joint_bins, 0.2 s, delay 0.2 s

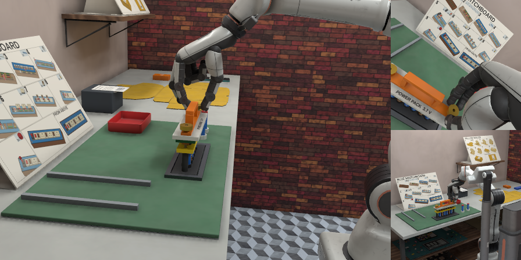R joints 13 -14 99 -11 70 -34, 541 -61 133, -1 -1 -100, 100 0 -1, 18, tips 21 46 176, 34 85 178, 8 87 178, -14 58 84, -30 58 76. Torso joints 196. Base. Camera 439 895 368, 10 -95 -30, -99 -12 4

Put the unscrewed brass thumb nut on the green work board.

140 144 113 144 163 53 6 127 127 129 128 128 128 128 128 128 128 129 127 128 128 128 128 128 128 128
